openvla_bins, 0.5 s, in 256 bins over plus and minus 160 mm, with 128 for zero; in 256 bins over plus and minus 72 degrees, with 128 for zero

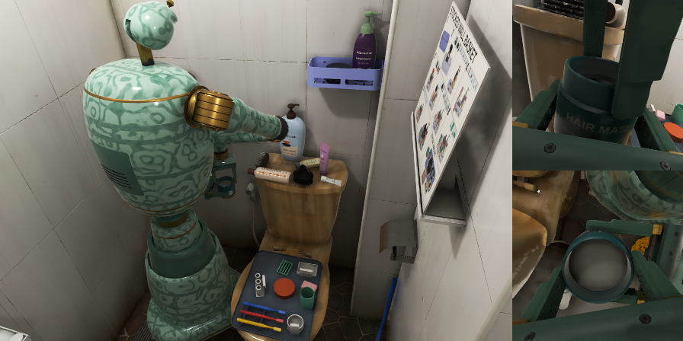R -133 49 1553, 10 87 48, -97 19 -13, 74. L -124 76 1572, 99 1 -13, -11 61 -79, 76. Base. Camera 1228, -7 -80 -60

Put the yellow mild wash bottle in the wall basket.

128 124 126 128 128 128 206 128 128 128 128 128 128 153 128 128 128
